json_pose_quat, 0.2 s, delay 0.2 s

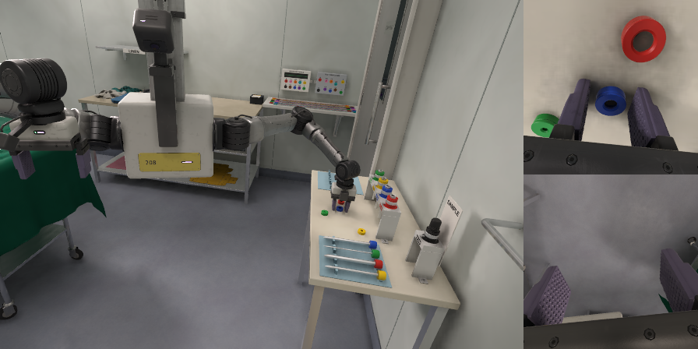R 485 -182 1184, 0 0 -100, 0 -100 0, 94. L 101 682 814, 0 0 -100, 34 94 0, 42. Base. Camera 1099 101 1464, -88 20 -43, 19 98 7
{"right": {"position": [0.485, -0.182, 1.184], "rotation": [0.000, 1.000, 0.000, 0.000], "gripper": 0.094}, "left": {"position": [0.101, 0.682, 0.814], "rotation": [0.000, 0.175, 0.985, 0.001], "gripper": 0.042}, "base": [0.000, 0.000, 0.000]}

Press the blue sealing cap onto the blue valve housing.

{"left": {"position": [0.102, 0.682, 0.815], "gripper": 0.002}}
